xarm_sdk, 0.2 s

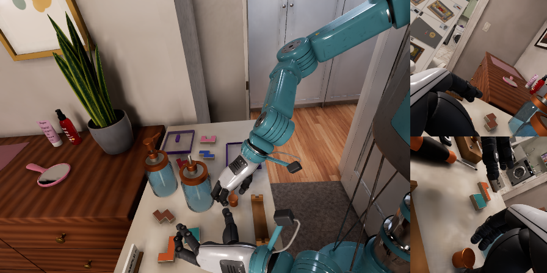R 532 -29 38, 9 -19 -98, 91 42 0, 40, tips 15 20 124, 23 74 126, 6 74 125. L 604 87 105, 32 -89 -31, -94 -34 0, 90, tips 15 6 124, 24 -96 127, 7 -101 125. Camera 544 348 521, 7 -80 -59, -99 1 -14
right.set_servo_cartesian([532.2, -29.4, 37.7, -179.9, 11.8, 115.1])
right.set_gripper_position(350)
right.move_thumb(15.2, 19.7, 124.3)
right.move_index(23.3, 74.1, 125.5)
right.move_middle(6.0, 74.4, 125.0)
left.set_servo_cartesian([603.7, 86.8, 105.1, 179.4, -71.7, -69.4])
left.set_gripper_position(794)
left.move_thumb(14.8, 6.4, 124.1)
left.move_index(23.7, -96.1, 127.1)
left.move_middle(6.5, -100.5, 125.2)

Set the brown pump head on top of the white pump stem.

right.set_servo_cartesian([531.9, -28.5, 24.7, -180.0, 11.8, 114.9])
right.set_gripper_position(177)
right.move_thumb(15.2, 31.7, 124.3)
right.move_index(23.3, 62.1, 125.5)
right.move_middle(6.0, 63.4, 125.0)
left.set_servo_cartesian([603.7, 86.7, 105.1, 179.4, -71.7, -69.4])
left.set_gripper_position(801)
left.move_thumb(14.7, 6.6, 124.1)
left.move_index(24.3, -101.1, 125.8)
left.move_middle(6.6, -100.3, 125.3)
